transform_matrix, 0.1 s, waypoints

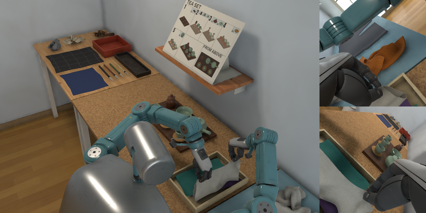R 650 -82 136, 0 0 -100, 8 100 0, 0, tips 19 45 122, 17 56 126, 5 45 123. L 457 -64 135, 0 -1 -100, 8 100 -1, 0, tips 17 -40 122, 21 -53 124, 4 -45 124. Base. Camera -213 -587 1098, 53 62 -59, 77 -64 1
right matrix: -0.997 0.077 -0.001 0.650 0.077 0.997 -0.004 -0.082 0.000 -0.004 -1.000 0.136; gripper: 0.000; thumb: 0.019 0.045 0.122; index: 0.017 0.056 0.126; middle: 0.005 0.045 0.123
left matrix: -0.997 0.082 -0.001 0.457 0.082 0.997 -0.006 -0.064 0.001 -0.006 -1.000 0.135; gripper: 0.000; thumb: 0.017 -0.040 0.122; index: 0.021 -0.053 0.124; middle: 0.004 -0.045 0.124
base: 0.000 0.000 0.000

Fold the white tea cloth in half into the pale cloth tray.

right matrix: -0.997 0.076 0.003 0.653 0.076 0.997 0.002 -0.055 -0.003 0.002 -1.000 0.110; thumb: 0.018 0.062 0.114; index: 0.020 0.037 0.118; middle: 0.004 0.043 0.121
left matrix: -0.997 0.082 0.003 0.461 0.082 0.997 -0.004 -0.035 -0.003 -0.004 -1.000 0.109; thumb: 0.018 -0.058 0.114; index: 0.020 -0.041 0.118; middle: 0.005 -0.038 0.120
